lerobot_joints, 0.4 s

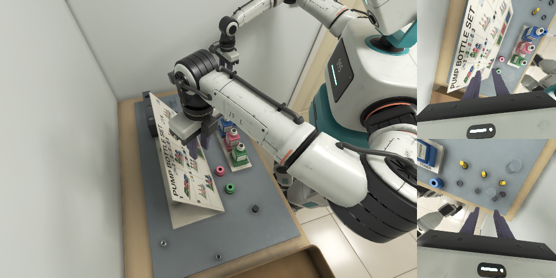R joints 109 38 -122 87 107 -72 -3, 520 -239 117, 0 1 -100, 71 -71 0, 43. L joints 128 49 -117 87 114 -91 2, 501 306 291, 5 -4 -100, -51 -86 1, 33. Torso joints 367. Base. Camera 400 593 754, 15 -57 -81, -97 -23 -1
{"right_j1.pos": 108.9, "right_j2.pos": 38.1, "right_j3.pos": -121.6, "right_j4.pos": 87.0, "right_j5.pos": 107.0, "right_j6.pos": -71.5, "right_j7.pos": -3.0, "right_grip.pos": 34, "left_j1.pos": 128.2, "left_j2.pos": 48.7, "left_j3.pos": -117.4, "left_j4.pos": 86.6, "left_j5.pos": 114.3, "left_j6.pos": -90.6, "left_j7.pos": 1.9, "left_grip.pos": 26, "t1.pos": 366.9, "forward.pos": 0.0, "left.pos": 0.0, "turn_left.pos": 0.0}

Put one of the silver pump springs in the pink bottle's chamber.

{"right_j1.pos": 108.9, "right_j2.pos": 38.0, "right_j3.pos": -121.6, "right_j4.pos": 87.0, "right_j5.pos": 107.0, "right_j6.pos": -71.6, "right_j7.pos": -3.0, "right_grip.pos": 34, "left_j1.pos": 127.4, "left_j2.pos": 49.6, "left_j3.pos": -117.4, "left_j4.pos": 71.8, "left_j5.pos": 111.9, "left_j6.pos": -99.2, "left_j7.pos": -25.3, "left_grip.pos": 26, "t1.pos": 366.3, "forward.pos": 0.0, "left.pos": 0.0, "turn_left.pos": 0.0}
